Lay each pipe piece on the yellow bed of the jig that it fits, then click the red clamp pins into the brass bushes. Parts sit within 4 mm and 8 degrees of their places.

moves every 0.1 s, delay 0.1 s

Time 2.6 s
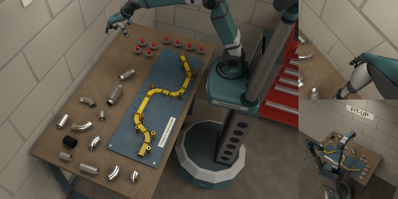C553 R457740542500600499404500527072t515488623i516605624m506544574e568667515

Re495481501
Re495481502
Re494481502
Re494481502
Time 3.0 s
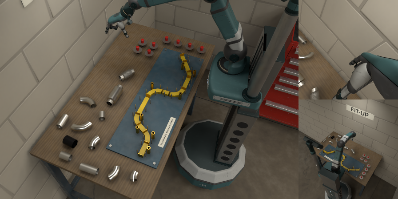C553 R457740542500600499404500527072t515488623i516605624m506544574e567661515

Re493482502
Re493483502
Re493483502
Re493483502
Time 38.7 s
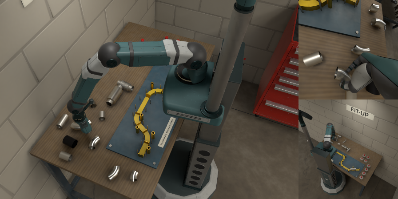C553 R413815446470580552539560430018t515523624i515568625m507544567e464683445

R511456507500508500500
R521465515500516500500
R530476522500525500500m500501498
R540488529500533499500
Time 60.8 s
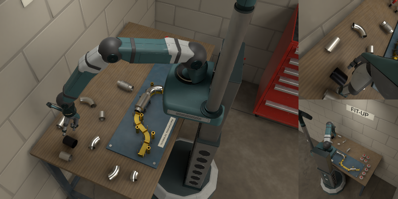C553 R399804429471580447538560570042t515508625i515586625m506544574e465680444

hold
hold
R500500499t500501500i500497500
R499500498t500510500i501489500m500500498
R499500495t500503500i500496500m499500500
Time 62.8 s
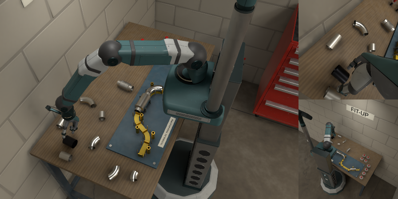C553 R398807426472580447538560570038t515511625i516583625m506544574e464683443

R499525498
R499522498
R499518498500500500500
R499511498
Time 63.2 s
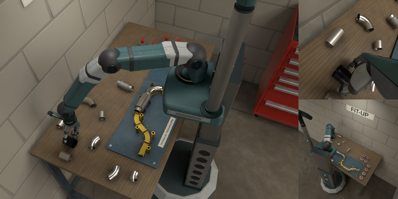C553 R397818424472580447538560570038t515511625i516583625m506544574e463695442

R499505498
R500502499
hold
Ri499501500
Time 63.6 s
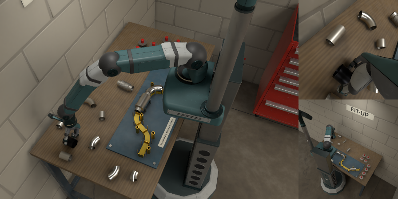C553 R397820424472580447538560570037t515511625i516582625m506544574e463696441

Ri499502500
Rt499505500i499495500
R500502500t500505500
R500503500i500495500
R499503500t500504500i500495500
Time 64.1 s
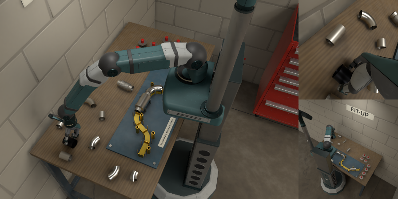C553 R397821424472580447538560570031t515514625i515577625m506544574e463697441

Rt500499500i500498500
R500502500t500509499i501492499m500500499
Rt501520497i502483497m500500497
Rt502528494i503476494
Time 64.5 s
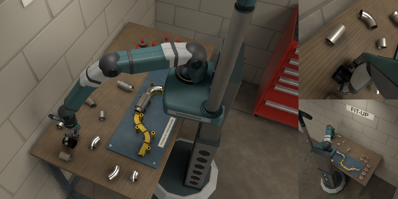C553 R397821424472580447538560570030t515514625i515574625m506544574e463697441

Rm500500497
Rt502529493i503475493m500500497
Rm500500497
R500498500m500500497
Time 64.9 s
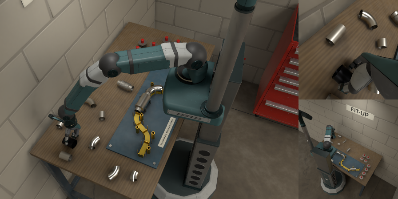C553 R397821424472580447538560570028t515516624i515573625m506544569e463697441

R500492500m500500497
R500480500
R501467500i504474493m500500497
R504458504500498500500
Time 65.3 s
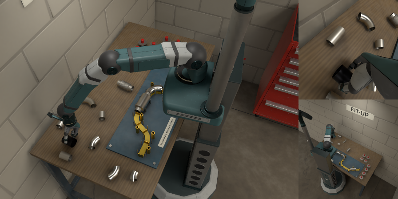C553 R397814424472580447538560570028t515516624i515574625m506544566e464690441

R508456508500495500500
R516463518500490500500m500501498
R525473527500486499500
R535485537500481499500
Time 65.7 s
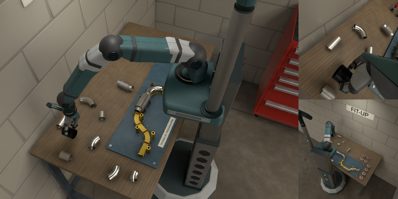C553 R404799430478580444528560575028t515516624i515574625m506544563e467673446

R542493543500477499500
R545498547500476500500
R546500548500476500500
R547500547500476499500
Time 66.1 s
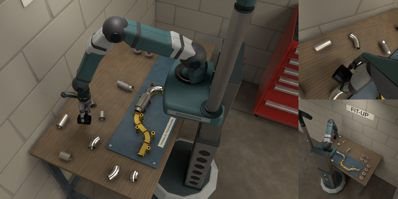C553 R422797449498580440502560580028t515516624i515574625m506545563e471662458

R547500547500477499500
R547500547500478500500
R547500547500479500500
R548500547500479500500
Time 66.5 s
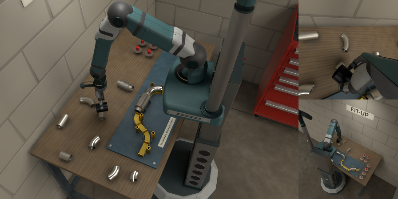C553 R443797468517580442477560577028t515516624i515574625m506545563e475656472

R547500547500480500500
R547500546500481499500
R547500546500482499500
R548500546500483500500
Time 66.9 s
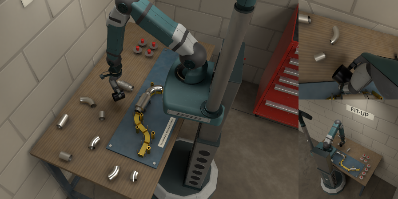C553 R460797486530580448460560569028t515517624i515574625m506545563e480653484

R548500546500483500500
R548500546500484500500
R548500547500484500500
R548499547500484500500
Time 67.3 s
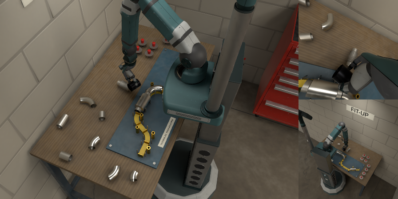C553 R483797507542580458443560557028t515517624i515574625m506545563e494652504

R547499547500485500500
R548500547500485500500
R548500547500484500500
R548500547500483500500
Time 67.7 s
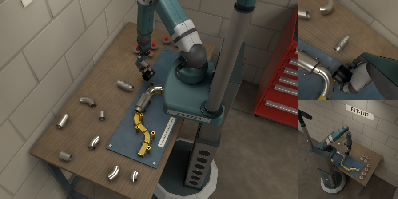C553 R501797525550580466434560545028t515517624i515574625m506545563e505652515

R548500547500482500500t503527494
R548500547500481500500
R548499547500481500500
R547499547500480500500
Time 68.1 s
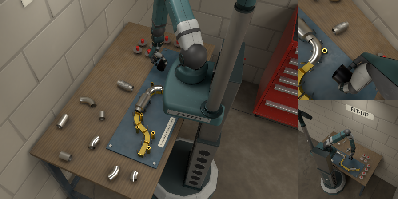C553 R524797546557580482424560524028t516516624i515574625m506545563e525654527

R547500547500479500500
R547500545500479500500
R545500544500479500500
R540501539501480500500
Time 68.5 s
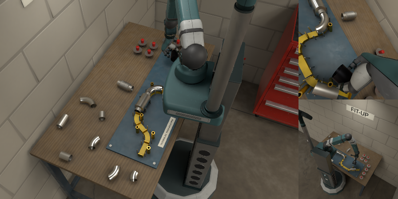C553 R544797565560580498420560501028t516516624i515574625m506545563e539658532

R534503533501483500500
R525507525500487500500
R518511518500491500500
R510513510500494500500
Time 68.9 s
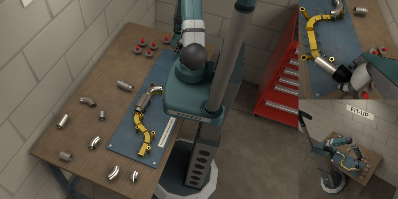C553 R555800577559580510421560486028t516516624i515574625m506545563e546664536

R504512505
R501509501
R500505500501500500500
hold
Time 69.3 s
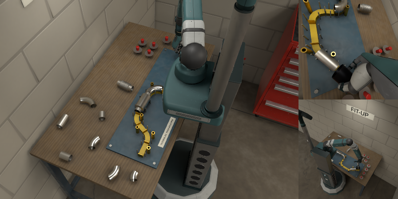C553 R556804578559580512422560484028t516516624i515574625m506545563e547668537

hold
hold
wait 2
R500502500
R499505500
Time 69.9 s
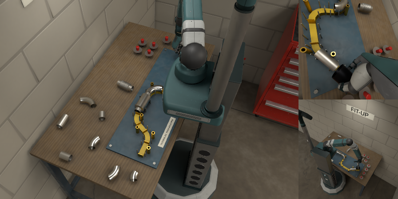C553 R556805578559580512422560484028t516516624i515574625m506545563e547668537

R499510500
R499515500
R499518500
R499518500
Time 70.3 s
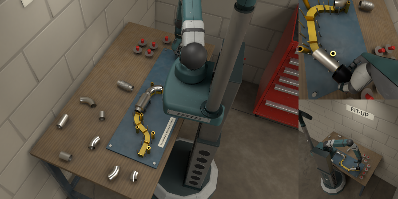C553 R556809578559580512422560484028t516516624i515574625m506545563e547671539

R500515500
R500512500
R500508500
hold
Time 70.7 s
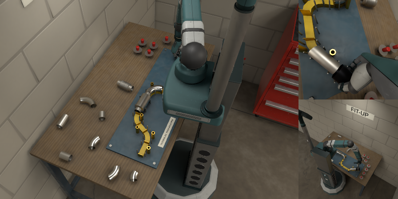C553 R556815578559580512422560484028t516516624i515574625m506545563e547677540

R500501500
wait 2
Rt501521496i502480495
Rt500507499i500493499
R499501499t500499500i500501500
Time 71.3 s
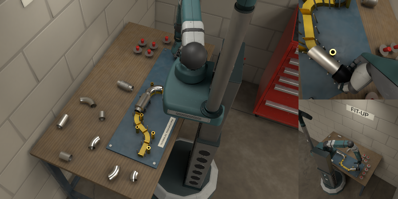C553 R556816578559580512422560484029t516516625i515574625m506545563e547678541

R498501499t500497500i500503500
Rt500496500i500505500
Rt500497500i500507500m500499505
Rm500498507
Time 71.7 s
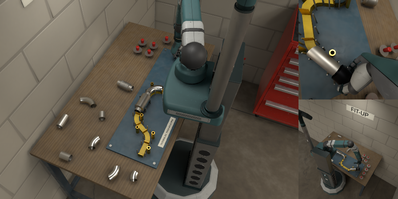C553 R555816578559580512422560484036t516511625i515579625m506544564e546678541

Rt500501500i501502500m500498508
R500499500m500500506
R500496500m500501504
R500491500m500501503
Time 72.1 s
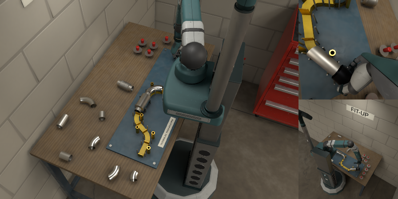C553 R555816578559580512422560484036t516511625i516581625m506543572e546678541

R500480500i499500500
R499470500
R496466497500498500500
R491468493500496500500
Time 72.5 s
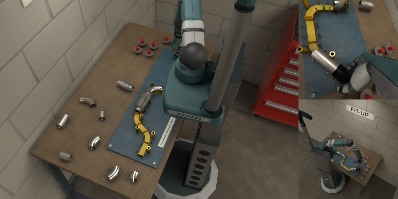C553 R555805578559580513422560483036t516512625i515581625m506543574e546668537

R481478485499492500500
R470488477499487500500
R459496469500482500500
R452499463500479500500
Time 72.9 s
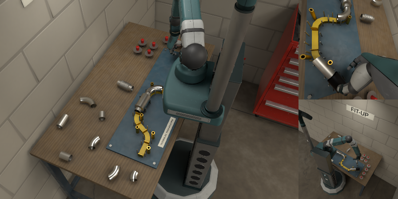C553 R543799569556580523426560470036t516512625i515581625m506543574e538659533

R448501459500476500500
R447500458500474500500
R447500458499473500500
R447500458499472500500
